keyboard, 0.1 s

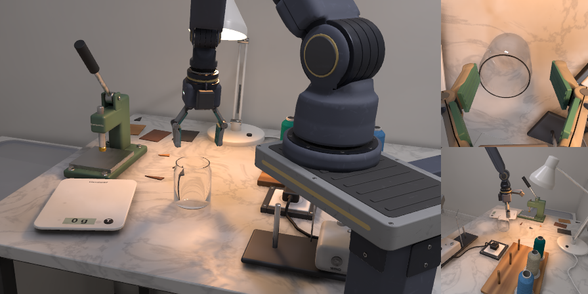R -36 376 1017, -5 100 7, 97 3 24, 77. Camera 504, 1 36 93, 100 -3 0

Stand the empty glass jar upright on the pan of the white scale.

> a2 f5 s7 k1 l1 z18
